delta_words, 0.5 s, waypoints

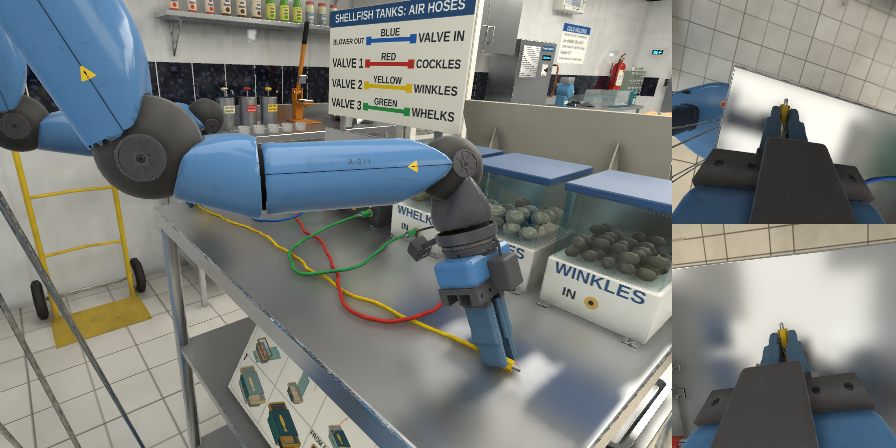R 199 307 399, 29 91 -30, -72 0 -69, 13. L -336 306 949, -29 91 29, 71 1 70, 13. Base. Camera 324, 1 35 94, 100 -3 0

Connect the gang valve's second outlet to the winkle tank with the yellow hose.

R right 16 up 44 away 10 tipnear 1 ccw 6 tipleft 1 close 13 L right 34 up 49 away 7 cw 7 tipright 1 close 13 B500500500
